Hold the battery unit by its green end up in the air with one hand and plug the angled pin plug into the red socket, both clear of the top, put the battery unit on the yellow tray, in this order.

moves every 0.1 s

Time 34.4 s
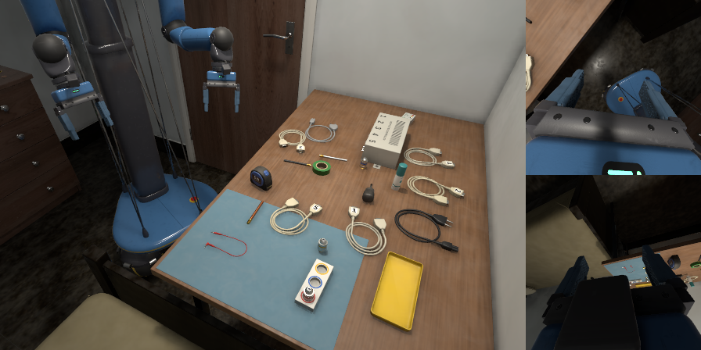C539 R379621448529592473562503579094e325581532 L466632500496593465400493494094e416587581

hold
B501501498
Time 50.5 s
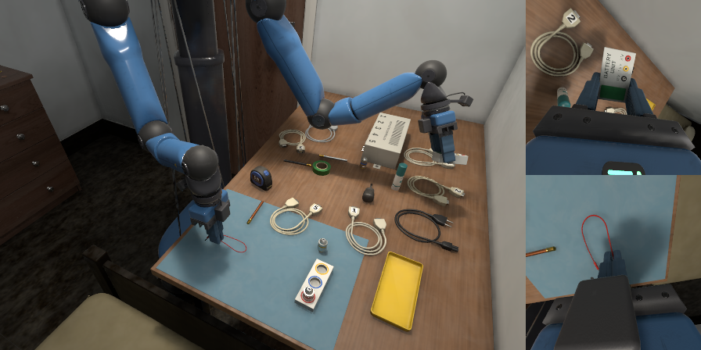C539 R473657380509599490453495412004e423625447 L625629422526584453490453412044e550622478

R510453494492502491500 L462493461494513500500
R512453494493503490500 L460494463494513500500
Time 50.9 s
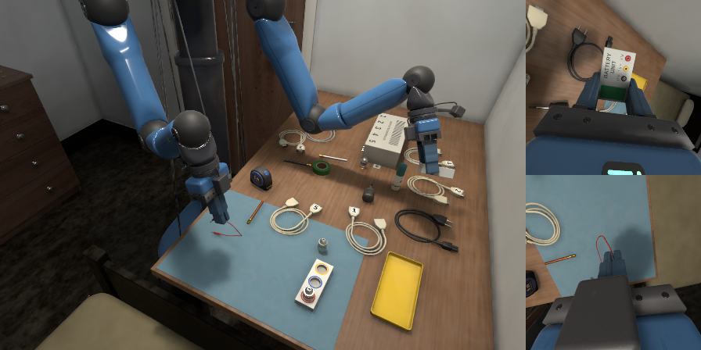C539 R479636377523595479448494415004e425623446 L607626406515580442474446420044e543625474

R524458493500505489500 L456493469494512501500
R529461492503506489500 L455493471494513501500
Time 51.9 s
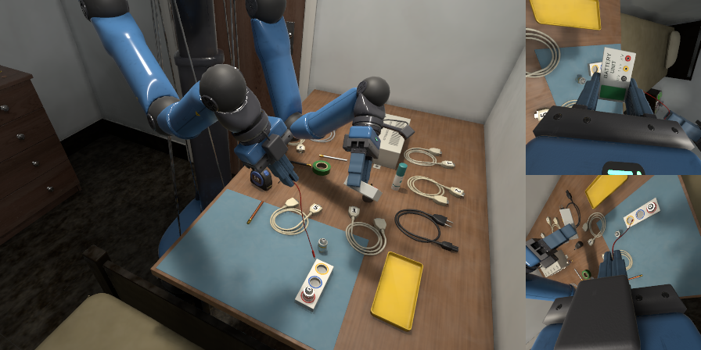C539 R518601371553585505434545439004e444594423 L552618383477565428446430454044e526631472

R538479505522508494500 L446491494495514503500
R532492505518507495500 L445490497495514503500
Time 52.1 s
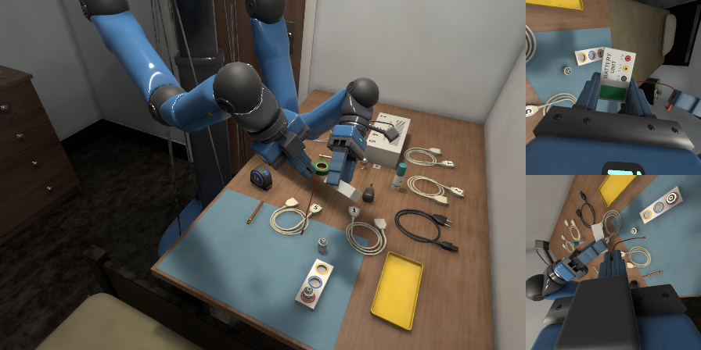C539 R526597372557581515433556451004e447586420 L540616382468562428443427462044e523632473

R524505505514506497500 L446491500495514503500
R514511503508503498500 L452492502495512503500
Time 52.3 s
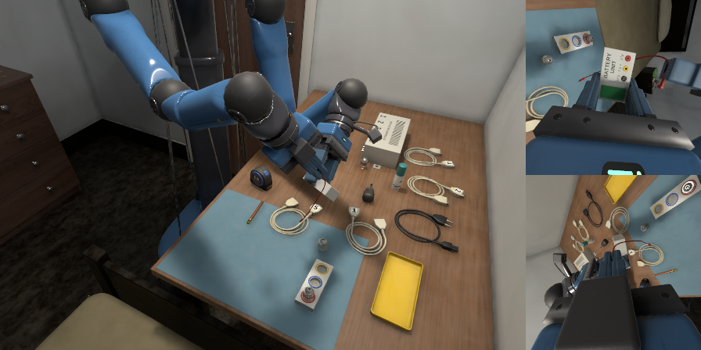C539 R531599373559578520432561459004e449582419 L528615382460559430441425471044e520632474

R506511501 L459492503496510503500
R501507501 L471494503497508503500
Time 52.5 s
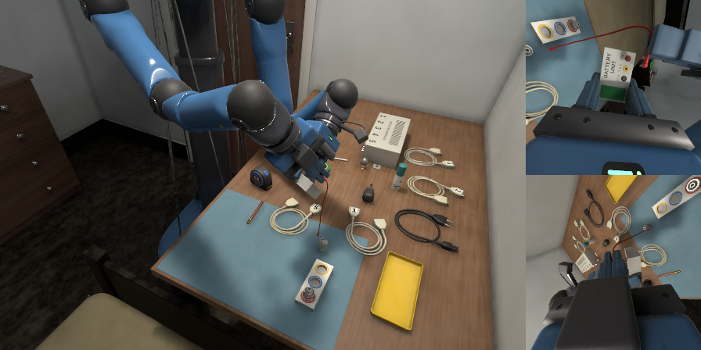C539 R531601373559578521433562460004e449581419 L520613383454556431441423477044e517633475

L483497503498505502500
L493498502
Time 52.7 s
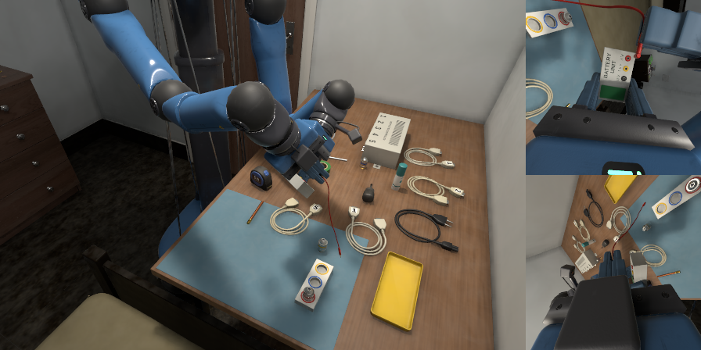C539 R531601373559578521433562460004e449582420 L517613384451555432441422480044e516633476

R500500500
hold
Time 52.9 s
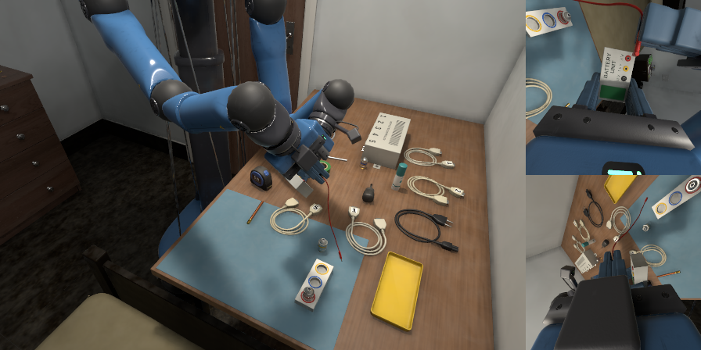C539 R531601373559578521433562460004e449582420 L517613384451555432441422480044e516634476

hold
hold
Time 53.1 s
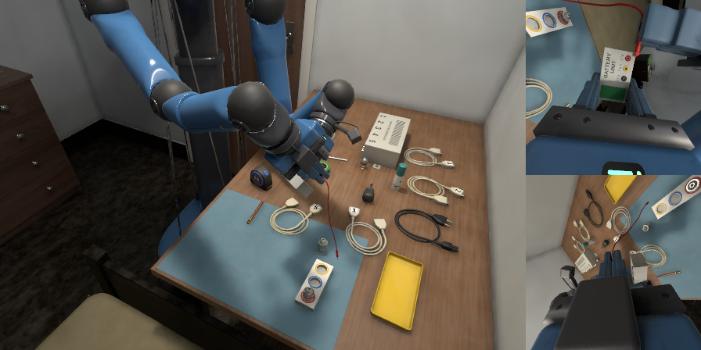C539 R531601373559578521433562460004e449582420 L517613384451555432441422480044e516634476

hold
hold
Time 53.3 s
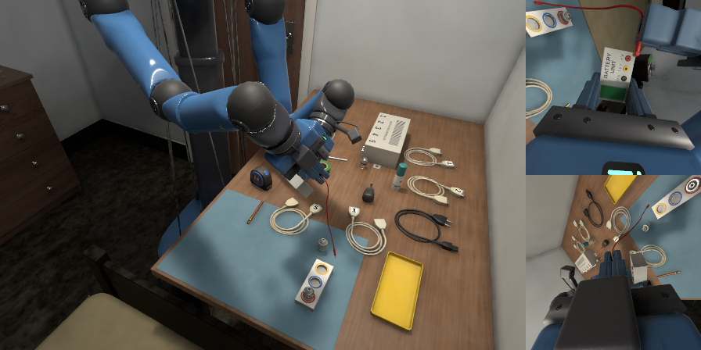C539 R531601373559578521433562460004e449582420 L517613384451555432441422480044e516634476

hold
hold
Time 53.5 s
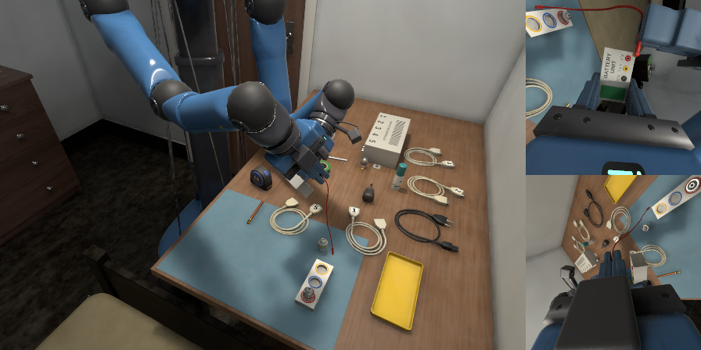C539 R531601373559578521433562460004e449582420 L517613384451555432441422480044e516634476

hold
hold
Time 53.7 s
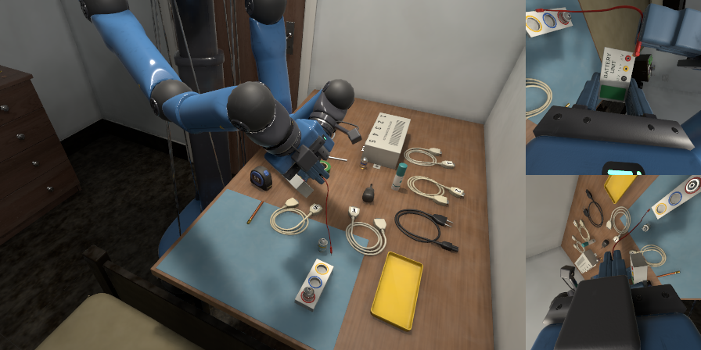C539 R531601373559578521433562460004e449582420 L517613384451555432441422480044e516634476

hold
hold
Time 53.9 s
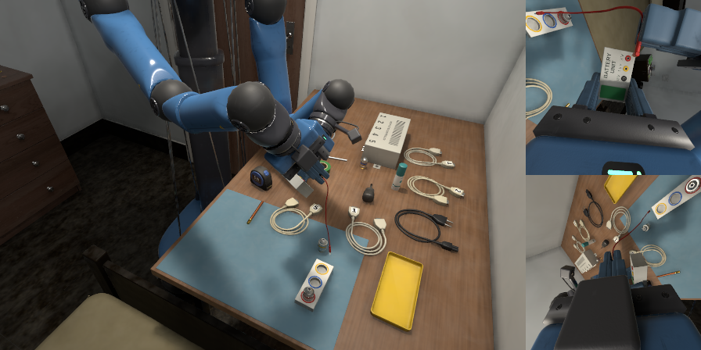C539 R531601373559578521433562460004e449582420 L517613384451555432441422480044e516634476

hold
hold
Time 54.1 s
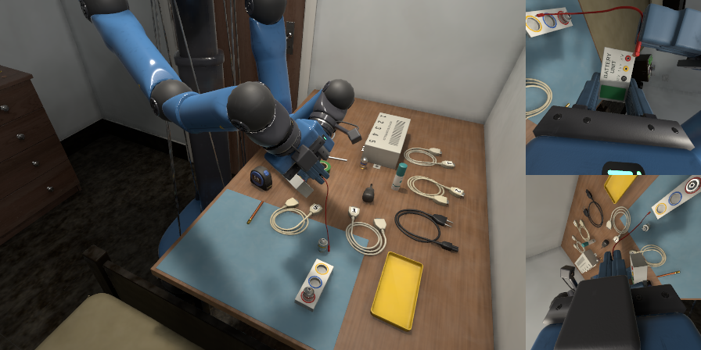C539 R531601373559578521433562460004e449582420 L517613384451555432441422480044e516634476

hold
hold
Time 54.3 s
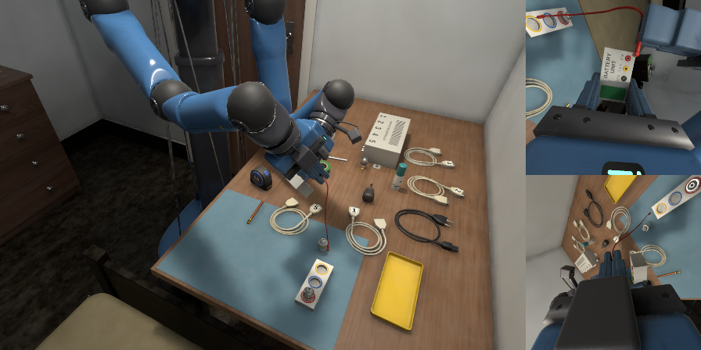C539 R531601373559578521433562460004e449582420 L517613384451555432441422480044e516634476

hold
hold
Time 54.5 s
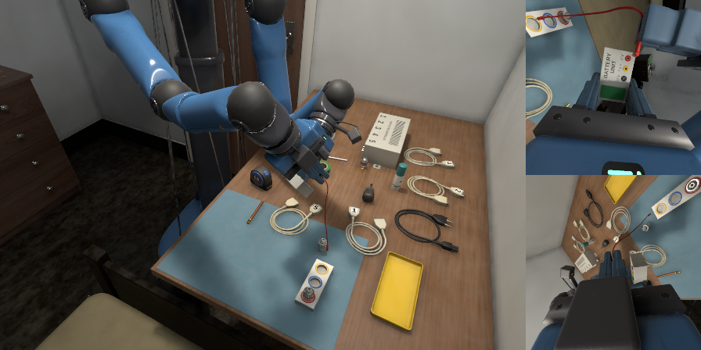C539 R531601373559578521433562460004e449582420 L517613384451555432441422480044e516634476

hold
hold
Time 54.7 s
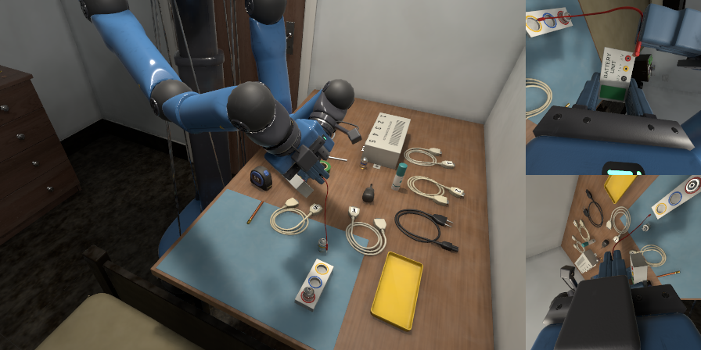C539 R531601373559578521433562460004e449582420 L517613384451555432441422480044e516634476

hold
hold
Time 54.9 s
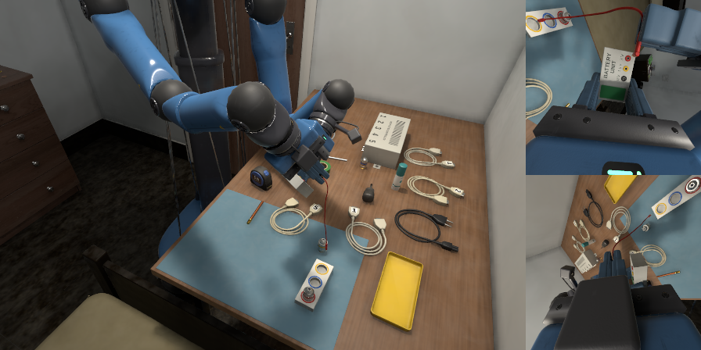C539 R531601373559578521433562460004e449582420 L517613384451555432441422480044e516634476

hold
R498501501
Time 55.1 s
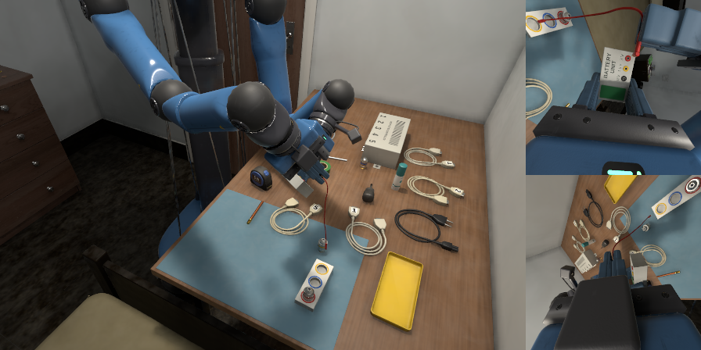C539 R531601373559578521433562460004e449582420 L517613384451555432441422480044e516634476

R497503502
R496504501
